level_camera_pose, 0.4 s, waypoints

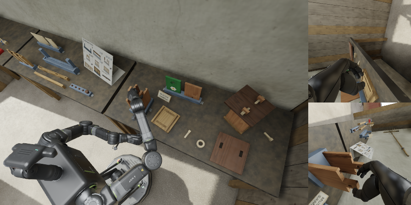R -239 975 564, 32 71 63, -89 0 46, 38, tips 15 20 124, 24 74 125, 6 73 125, -10 41 66, -21 39 59. L -237 1159 324, 46 64 61, -80 0 61, 14, tips 15 -32 124, 23 -61 125, 6 -61 125, -10 -41 66, -21 -39 60. Base. Camera 1251, -12 89 45, 99 13 0
R440744391532571563411500546038t500500500i500500500m500500500r500500500l500500500 L441790331546564561420500561014t500500500i500500500m500500500r500500500l500500500 B500500500

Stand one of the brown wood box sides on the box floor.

R442747395532571563411500546028t500505500i500494500m500492500 Ll501500499
